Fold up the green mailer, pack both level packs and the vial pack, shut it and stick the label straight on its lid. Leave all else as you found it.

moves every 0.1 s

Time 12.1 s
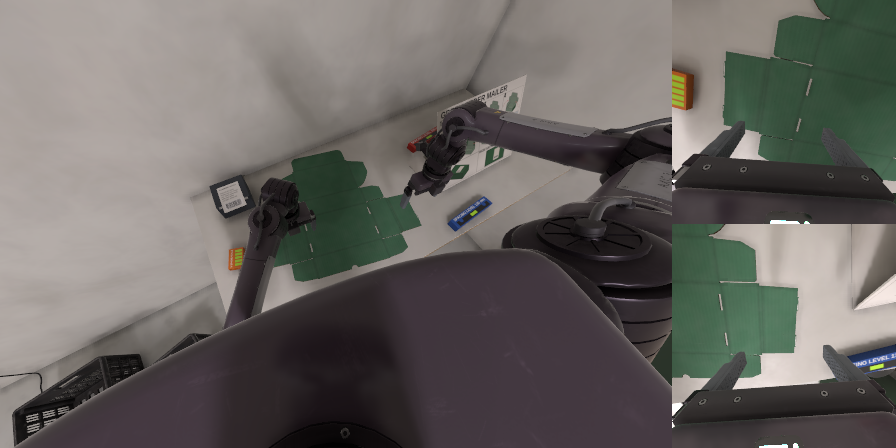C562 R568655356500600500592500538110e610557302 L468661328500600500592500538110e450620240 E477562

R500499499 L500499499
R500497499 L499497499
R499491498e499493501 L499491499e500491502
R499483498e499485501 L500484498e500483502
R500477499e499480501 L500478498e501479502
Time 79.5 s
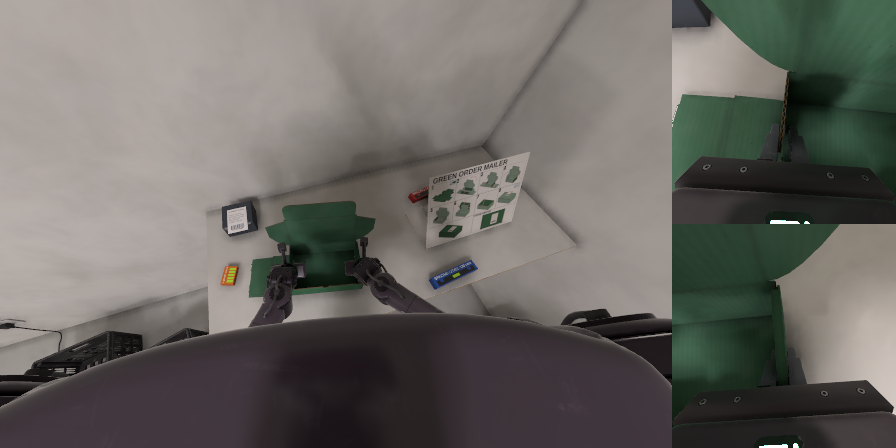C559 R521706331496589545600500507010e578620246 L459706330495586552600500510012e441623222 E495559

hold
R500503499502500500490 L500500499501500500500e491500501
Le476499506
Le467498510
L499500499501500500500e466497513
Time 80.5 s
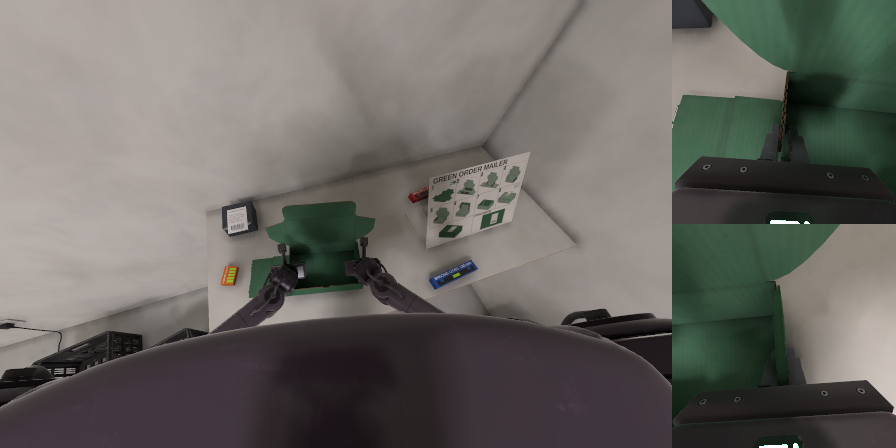C559 R521706331496589545600500508009e579620246 L459705330494585552599500510012e416619235 E495559

L500501500501501500540e482492518
L501502500501500500540e493496510
L501502499500500500540
L502502498500501499540
L501502498500500500540
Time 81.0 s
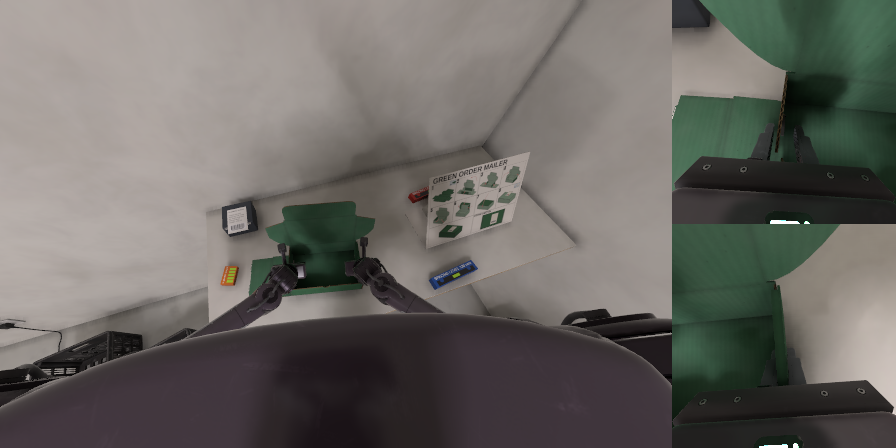C559 R521706331496589545600500508009e579620246 L459706330495585552600500510035e411617240 E495559

L500501499501500500527
L501501499
hold
hold
L501500499
L501496499
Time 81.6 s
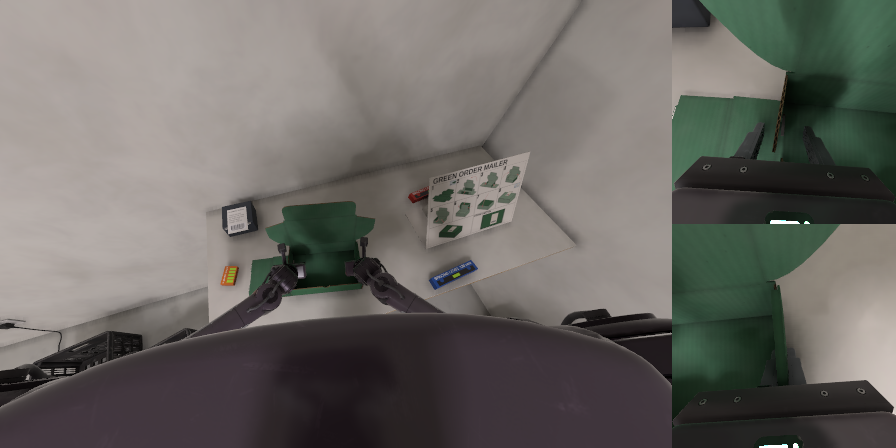C559 R521706331496589545600500508009e579620246 L459706330495585552600500510055e411617240 E495559

L500490499
L500481499
L500472498
L496463497500500500500
L489455495498500498500e479488487
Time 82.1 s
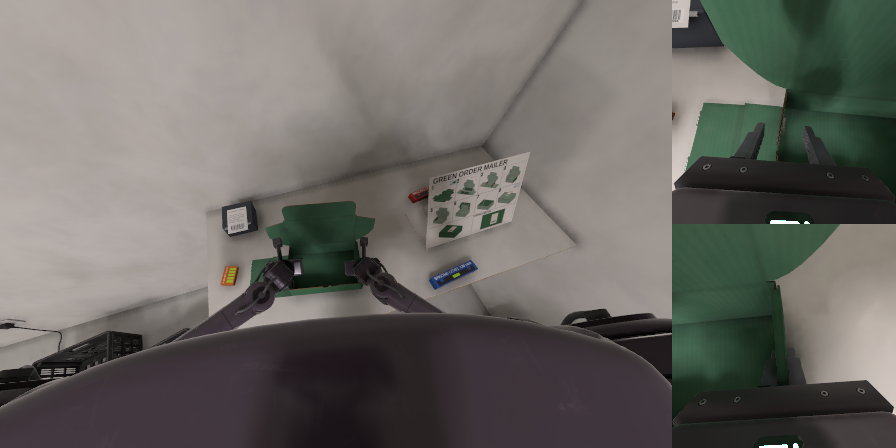C559 R521706331496589545600500508009e579620246 L458691329496585552600499509055e406615236 E495559

L480455494497501496500e476485481
L467464492495502494500e483487473
L458473491494502492500e492492471
R501503499502500503500 L454476491493501491500e496494478
R501503499502500506500 L452477490493501491500e494493489
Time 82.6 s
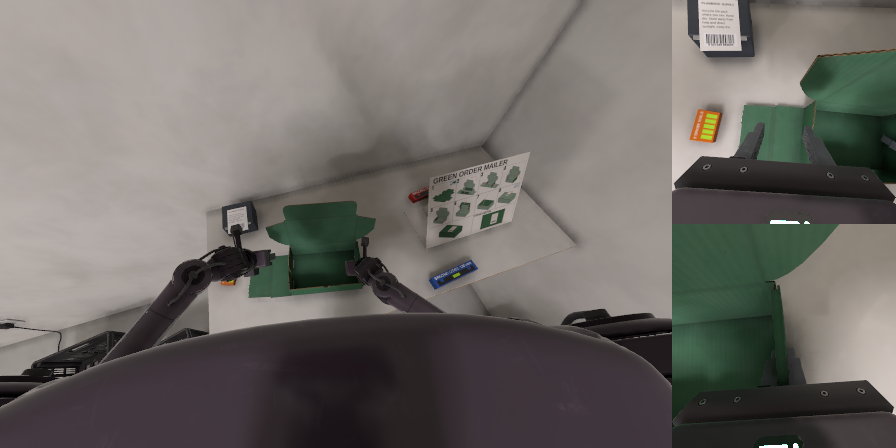C559 R521706331494589545600503508009e579620245 L438673325508590544599487507055e398608224 E495559

R501503499502500509500 L450480489493502490500e487489497
R501503499501501512500 L449487489493502488500
R501503499501501514500 L449501492496501486500
R501503499501500513500 L455517494499500485500
R501503499502500510500 L473536497501500484500
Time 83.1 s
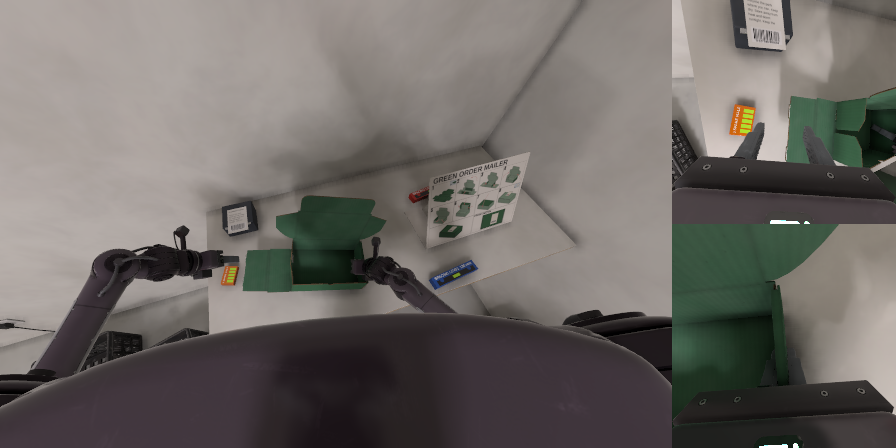C559 R521706331476587543597524507009e582619241 L412674321532587537593464506055e391602222 E495559

R502503499502501507500 L491547500502500484500
R501503499502501504500 L507545501502499485500e519519517
L517536501501500488500e519518518
L523527500501500492500
L522518501501500495500
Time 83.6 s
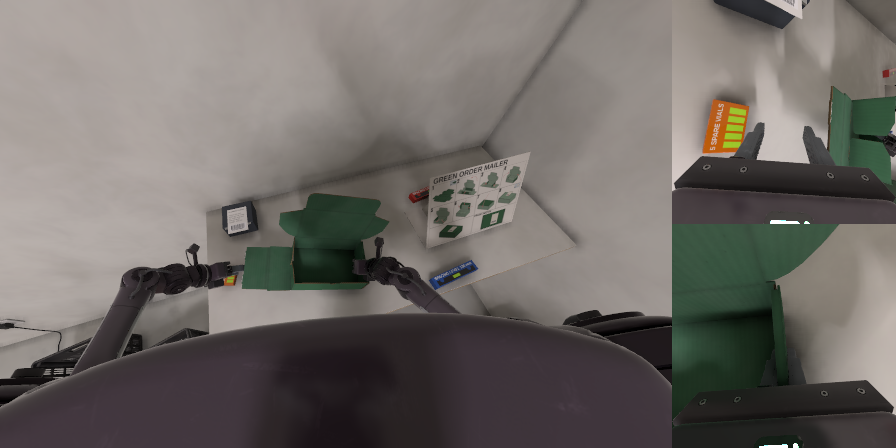C559 R521706330472586543596528507009e582619240 L418695322551577539582443505055e399610229 E495559

L513509500
L504502500
R501503499502500501500
hold
hold
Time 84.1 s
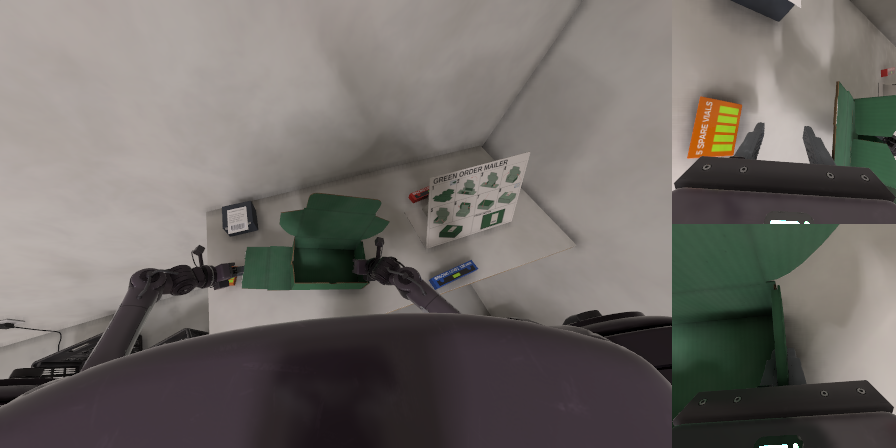C559 R521706331471586543596529507009e582619240 L420696322552576539581442505055e401611231 E495559

L508487500
L516475500
L523472500500500498500
L529475501500500496500
L532477502500500494500
